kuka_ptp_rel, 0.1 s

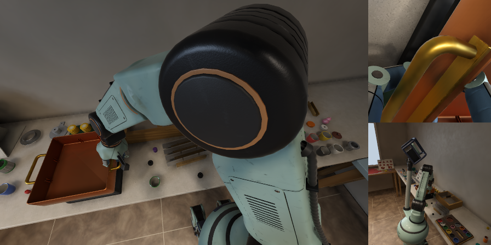R joints -49 23 108 14 31 -53, 291 437 132, -1 32 -95, 0 95 32, 0, tips 0 -12 146, 4 2 145, -5 2 145. Torso joints 275. Base. Head -10 55. Camera 44 199 674, 57 -10 -82, -17 -98 0

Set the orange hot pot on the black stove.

PTP_REL {A1 0.01, A2 0.17, A3 0.29, A4 0.28, A5 -0.44, A6 -0.34}
GRIP(43.7)
